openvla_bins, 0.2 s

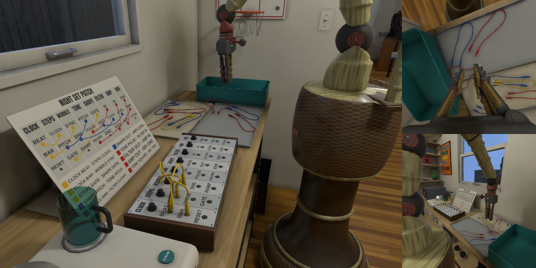R 126 -262 1274, 7 89 44, -55 41 -73, 24. Base. Camera 1318, 0 -91 -42

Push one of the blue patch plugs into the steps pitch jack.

129 132 168 124 153 150 47 128 128 128
